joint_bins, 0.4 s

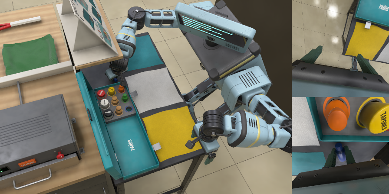R joints 127 22 -95 84 79 -102 134, 592 -163 28, 9 -34 -94, 96 29 -1, 26. L joints 25 114 29 106 119 -101 27, 407 439 229, 0 0 -100, 0 -100 0, 110. Torso joints 306. Base. Camera 819 783 1278, -23 -51 -83, -94 35 5

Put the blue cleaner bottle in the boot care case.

134 149 126 176 131 125 123 47 127 128 128 128 128 128 128 255 129 128 128 128
